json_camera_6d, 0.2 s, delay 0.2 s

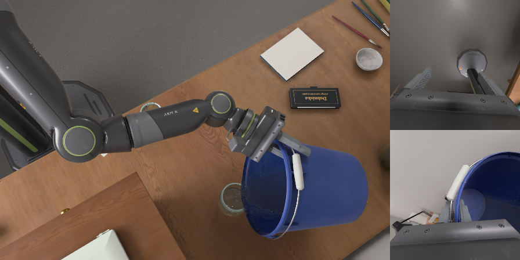R 231 55 793, 88 48 1, -42 76 49, 17. L -513 -762 937, -1 37 93, 53 79 -31, 110. Camera 1053, 1 -37 -93
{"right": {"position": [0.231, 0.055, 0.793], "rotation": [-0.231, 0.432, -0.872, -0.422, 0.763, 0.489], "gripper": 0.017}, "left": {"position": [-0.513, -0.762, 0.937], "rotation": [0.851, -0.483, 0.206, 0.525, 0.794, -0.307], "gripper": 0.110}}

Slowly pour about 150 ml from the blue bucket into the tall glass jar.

{"right": {"position": [0.228, 0.054, 0.790], "rotation": [-0.246, 0.427, -0.870, -0.404, 0.771, 0.493], "gripper": 0.000}, "left": {"position": [-0.514, -0.762, 0.937], "rotation": [0.851, -0.484, 0.204, 0.525, 0.793, -0.309], "gripper": 0.110}}
